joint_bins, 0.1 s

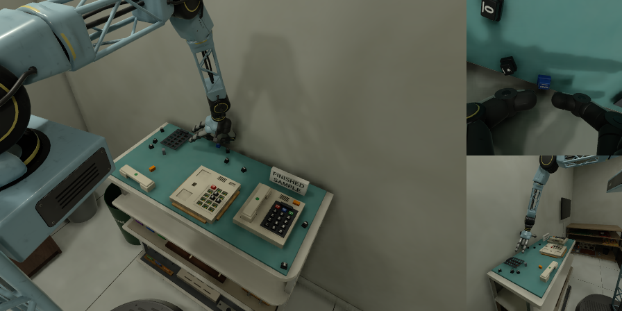R joints 5 81 -1 77 49 11 -156, 836 -36 52, 25 12 -96, -23 97 6, 18, tips 0 -22 158, 30 124 157, 0 20 160, -30 124 157. Torso joints 905. Base. Camera -98 -452 896, 69 25 -68, 37 -93 3

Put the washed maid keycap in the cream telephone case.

128 130 129 127 128 127 128 30 128 128 128 128 128 128 128 128 128 128 128 128 128 128 128 128
